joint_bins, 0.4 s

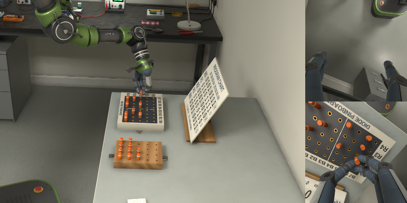R joints -11 19 63 -40 -83 -85, 579 -198 82, 0 0 -100, -21 98 0, 0, tips 0 -8 145, 12 12 147, -12 1 143. L joints 41 32 51 -27 -113 -45, 442 593 138, 0 0 -100, -100 0 0, 126, tips 0 75 145, 12 -74 147, -12 -74 147. Torso joints 845. Base. Camera -85 -1660 895, 39 79 -47, 91 -41 5

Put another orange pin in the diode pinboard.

126 126 128 128 129 131 0 128 129 127 128 128 128 128 128 128 128 128 129 128 128 128 255 128 128 128 128 128 128 128 128 128 128 128 128 128
